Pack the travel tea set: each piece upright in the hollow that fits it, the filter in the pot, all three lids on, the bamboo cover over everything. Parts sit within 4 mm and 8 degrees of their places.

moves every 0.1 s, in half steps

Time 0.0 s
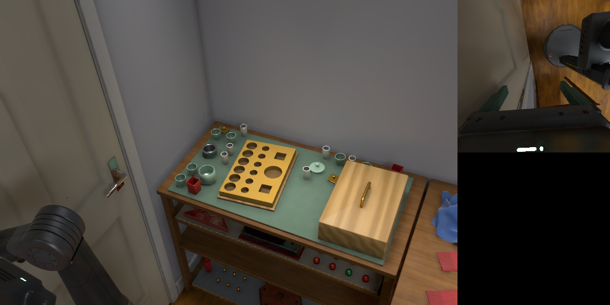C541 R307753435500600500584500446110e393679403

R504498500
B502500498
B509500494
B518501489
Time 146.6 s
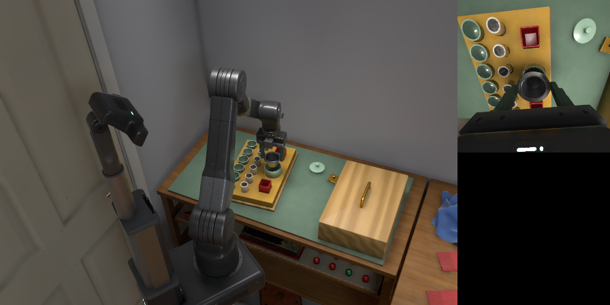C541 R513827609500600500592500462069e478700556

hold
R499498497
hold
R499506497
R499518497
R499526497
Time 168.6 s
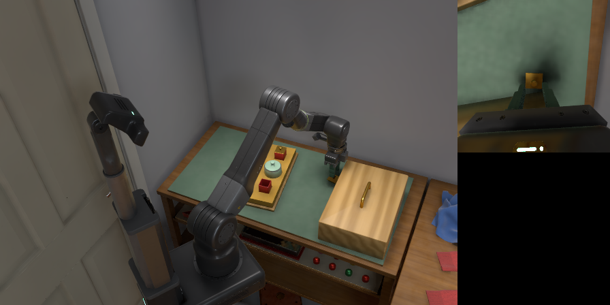C541 R574846600500600500555500583034e517725561

R504528500
R504528500
R501518498
R497508496
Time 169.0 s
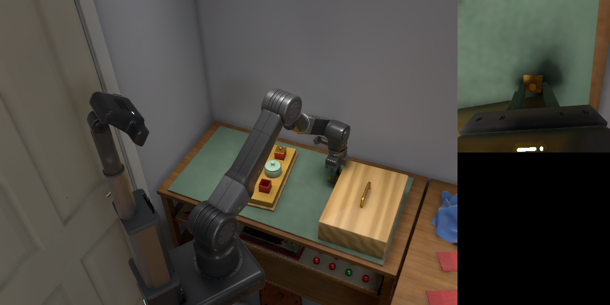C541 R575851601500600500555500583034e519729563

hold
hold
hold
R500484500
R500472500
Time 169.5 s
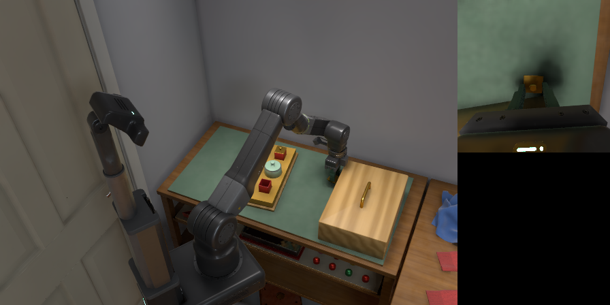C541 R575851601500600500555500583034e519728562

R499472497
R497480496
R499486497
R500490500
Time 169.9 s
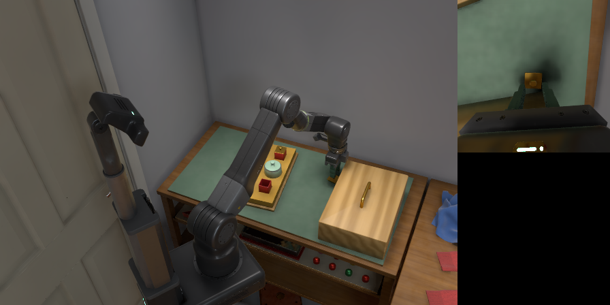C541 R575846601500600500555500583034e518726561

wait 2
R499498497
hold
R497500496
R496514498
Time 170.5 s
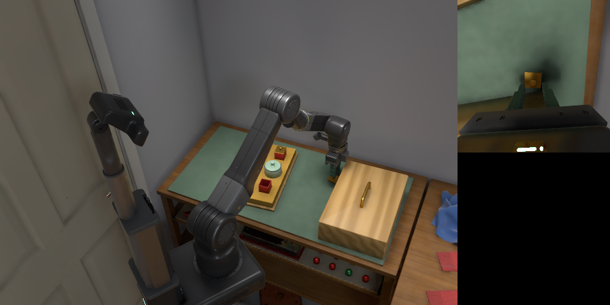C541 R575846601500600500555500583034e518725561

R495528497
R496528498
R496518498
R498508499
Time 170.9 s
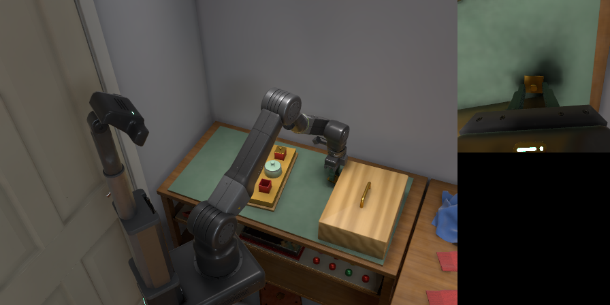C541 R574851601500600500555500583034e519728563

hold
R501498498
hold
R499496497
R499480497
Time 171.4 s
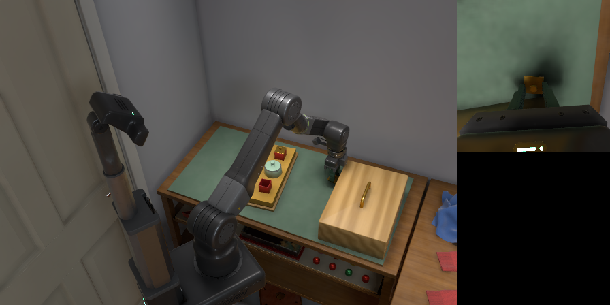C541 R574852601500600500555500583034e519729563

R499462497
R499446497
R501436498502504501500
R510424503502514501500
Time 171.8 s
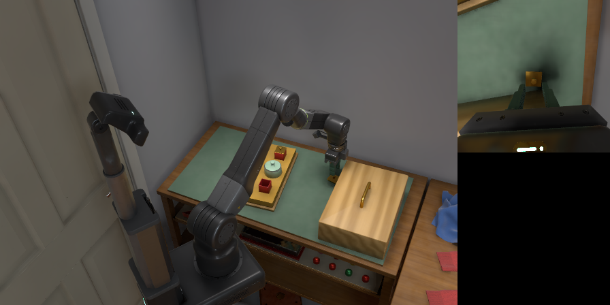C541 R574841601500600500556500583034e516722559

R517420507504522502500
R522436510504530502500
R528456511505534503500
R530476512505536503500
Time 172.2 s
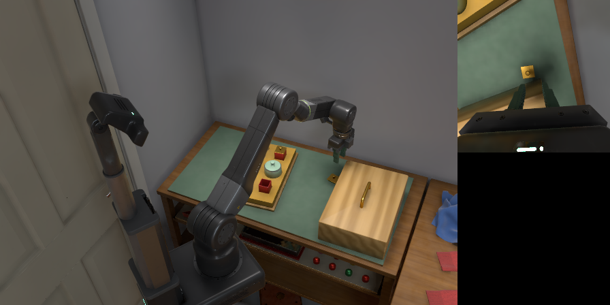C541 R579828603499600503572498569034e516719556

R530482512505536503500
R528488511506536501500
R528490511506536501500
R528494511505536503500
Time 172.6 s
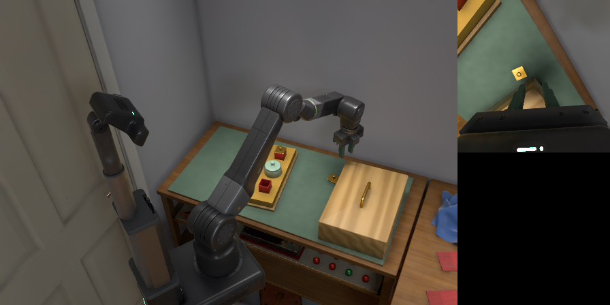C541 R586825606499600508588497547034e519721556

R528496511505536503500
R528500511506536501500
R528500511506534501500
R528504511506534501500
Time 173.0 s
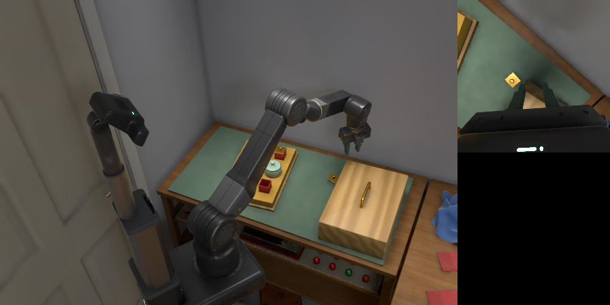C541 R592825608500599511597497524034e522725556

R530506512506536501500
R530510512506536501500
R528518511504536502500
R528530511504536502500
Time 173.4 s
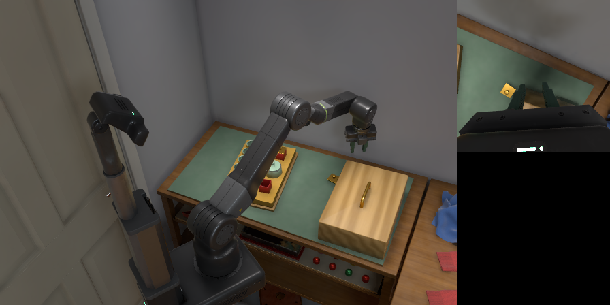C541 R599828611502599515600498494034e526731557

R528542511506534501500
R523558508506526501500
R514566503504518500500
R506552501
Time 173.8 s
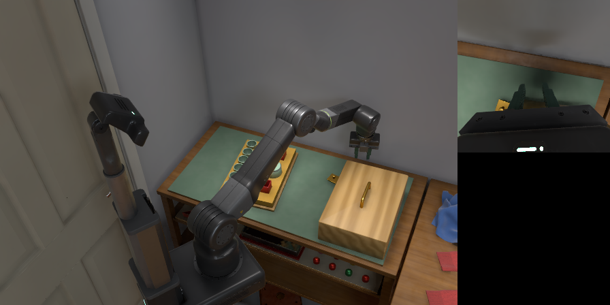C541 R604840613505598517597500474034e530740560

R500530500500502500500
R498514499
R499510497
R499504497
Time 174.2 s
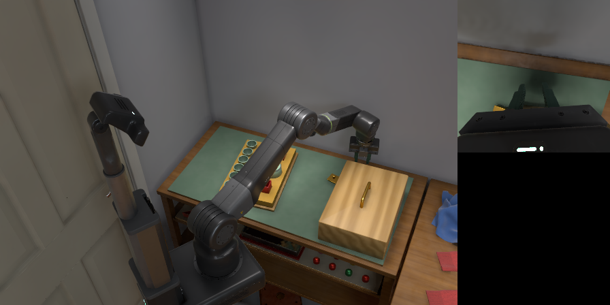C541 R604845613505598517596500473034e531743561

hold
hold
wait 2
R498470499
R495442497500496500500
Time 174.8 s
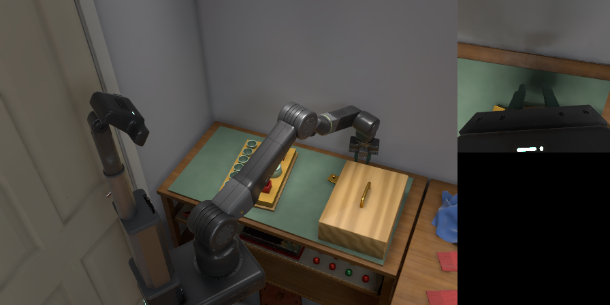C541 R604843613505598517596500473034e531742560

R486426492498486499500
R477428488496474498500
R471442487495468497500
R469462486495464497500
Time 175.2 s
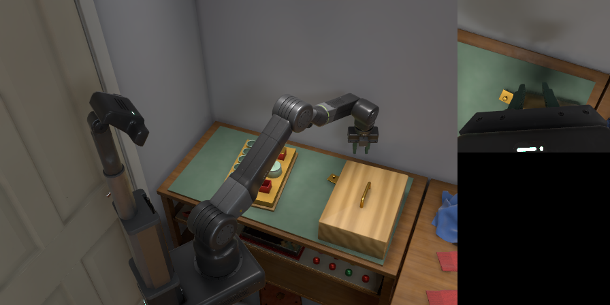C541 R600829611503599516599498489034e526731558

R468476487494464499500
R469484486494464499500
R467488485494464499500
R470492484496466498500
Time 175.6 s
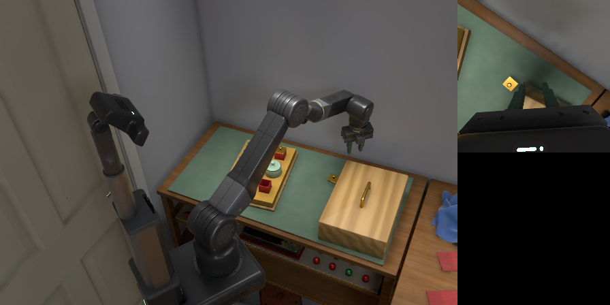C541 R593825609501599512599497517034e523726556

R469494486496466498500
R469498486494464499500
R469500486494464499500
R469502486495466497500
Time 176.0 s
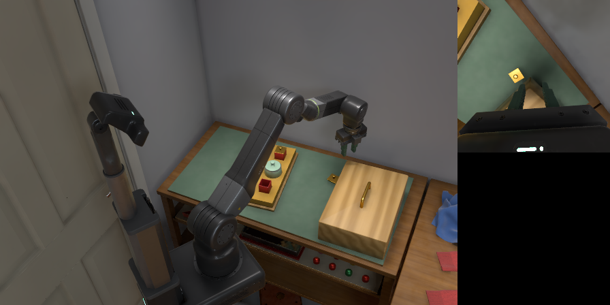C541 R588825606499600509592497540034e519722556

R470504484495466497500
R469508486494464499500
R469512486496464498500
R469518486496464498500
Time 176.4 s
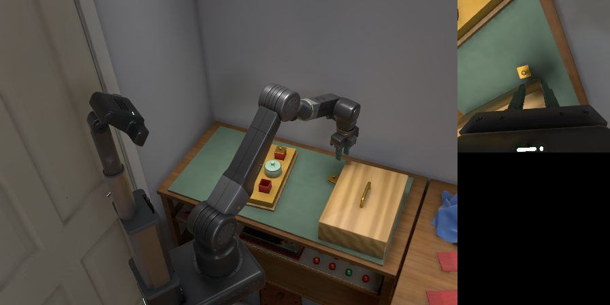C541 R581827603499600504576498565034e516719556

R470530484495464497500
R472546485495468497500
R479560489496476500500
R486566492497484501500
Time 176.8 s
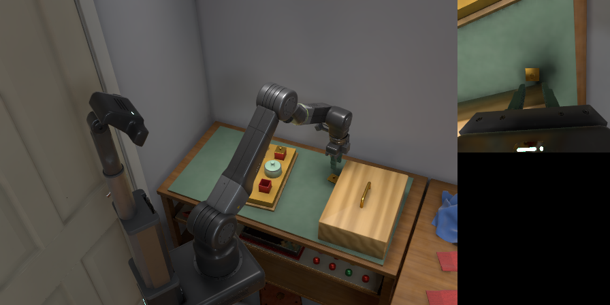C541 R575835601500600501560499580034e515721558

R493552496498492499500
R496532498
R498514499
R499508497
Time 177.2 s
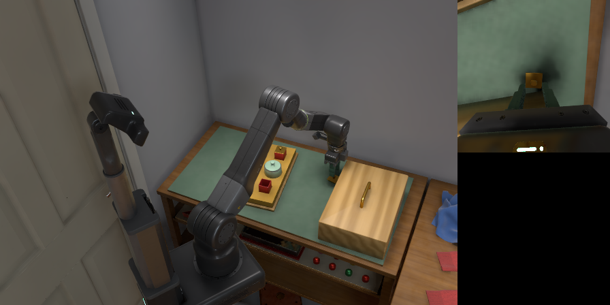C541 R574845601500600500555500583034e517725561

R499504497
R499500497
hold
hold
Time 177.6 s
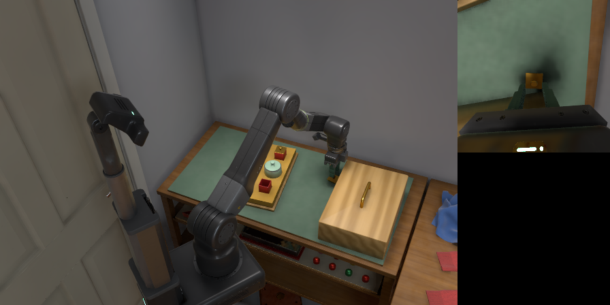C541 R574846601500600500556500583034e517725561

R499514497
R501530498
R501530498
R499518497
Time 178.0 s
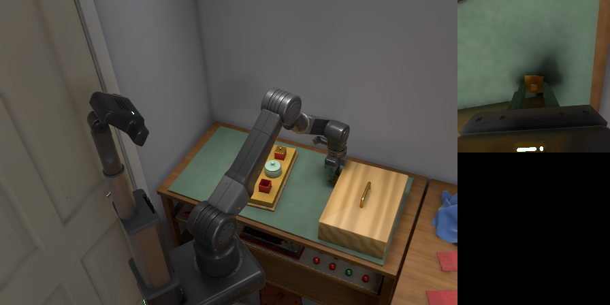C541 R574851600500600500556500583034e519728562

R499506497
hold
hold
hold
R499482497
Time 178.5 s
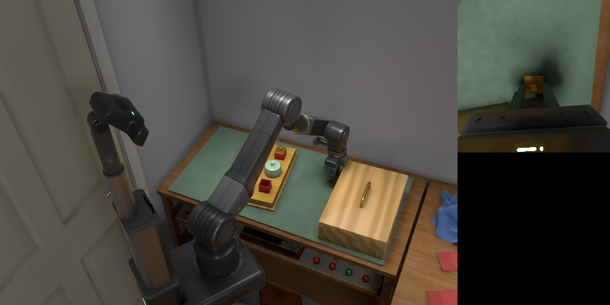C541 R574851600500600500556500583034e519729563

R499462497
R498444499
R498434499
R508418502502510501500
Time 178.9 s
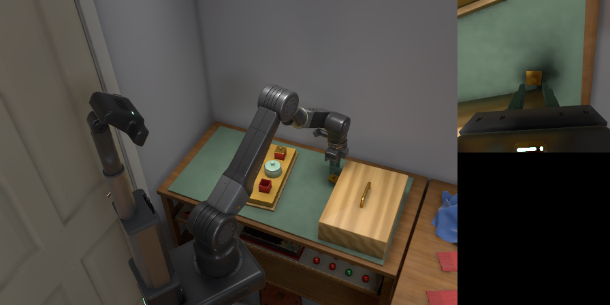C541 R574839601500600500556500583034e516722560

R518412505504522502500
R526430507505530503500
R529454509505534503500
R531470510505536503500
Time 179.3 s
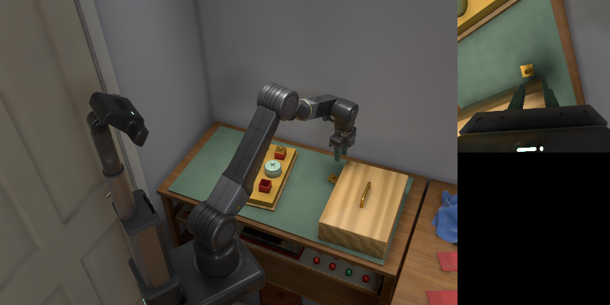C541 R580826603499600504574498567034e516718555

R531480510506536501500
R531486510506536501500
R531490510505536503500
R533494511505536503500
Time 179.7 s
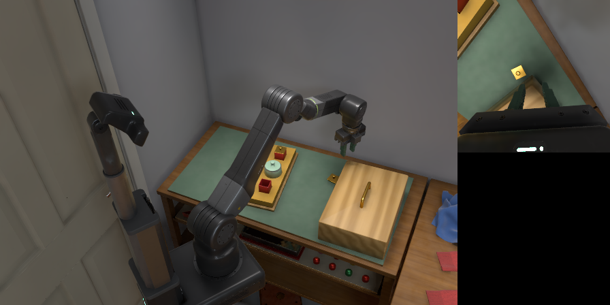C541 R587823605499600508589497545034e519720555

R533496511506538501500
R531498510504538500500
R531500510504536500500
R533504511506536501500
